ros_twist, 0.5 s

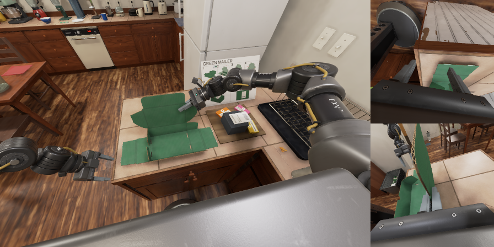R 568 -85 190, -3 86 -50, 100 1 -4, 2. L 382 297 55, 5 -45 -89, 99 -11 11, 80. Head -12 52. Camera 123 -15 643, 60 -13 -79, -21 -98 0

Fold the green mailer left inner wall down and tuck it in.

right_twist: {linear: {x: 0.000, y: -0.023, z: 0.004}, angular: {x: 0.12, y: 0.00, z: 0.00}}
right_gripper: {position: 0.000}
left_twist: {linear: {x: -0.001, y: -0.074, z: -0.046}, angular: {x: -0.12, y: -0.04, z: 0.12}}
left_gripper: {position: 0.100}
head: {pan: 0.00, tilt: 0.00}
